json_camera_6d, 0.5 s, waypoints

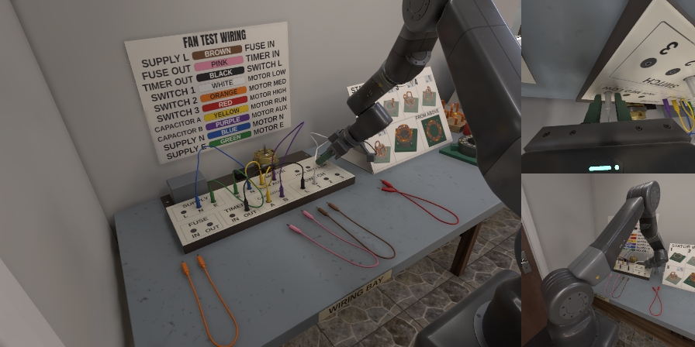R 208 -50 994, -55 47 69, -52 46 -72, 24. Base. Camera 1335, -9 -87 -49
{"arm": {"position": [0.208, -0.050, 0.994], "rotation": [0.657, 0.753, 0.014, -0.516, 0.463, -0.721], "gripper": 0.024}, "base": [0.000, 0.000, 0.000]}

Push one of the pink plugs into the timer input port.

{"arm": {"position": [0.194, -0.147, 0.908], "rotation": [0.507, 0.856, -0.096, -0.629, 0.292, -0.721], "gripper": 0.024}, "base": [0.000, 0.000, 0.000]}
